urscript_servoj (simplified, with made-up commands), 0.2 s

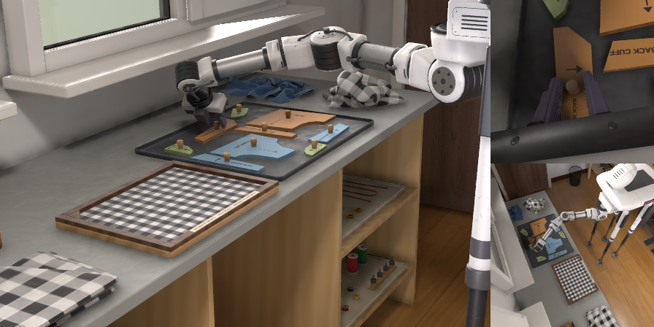R joints 18 94 -110 52 -115 94 114, 939 -77 34, 13 -68 -72, -98 -19 0, 28. Torso joints 534. Base. Camera -329 1658 670, 53 -78 -33, -83 -55 -3
servoj([0.3197, 1.6409, -1.9181, 0.9135, -1.9999, 1.6487, 1.9872])
rq_move(189)
set_torso([0.534])
set_base([0.000, 0.000, 0.0000])

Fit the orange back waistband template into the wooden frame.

servoj([0.3190, 1.6408, -1.9181, 0.9125, -1.9999, 1.6487, 1.9867])
rq_move(254)
